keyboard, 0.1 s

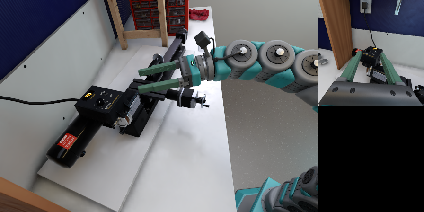R -74 291 357, -99 9 -7, -7 0 100, 56. Camera 1442, -8 74 67, 99 11 0

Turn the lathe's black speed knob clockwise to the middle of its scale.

-
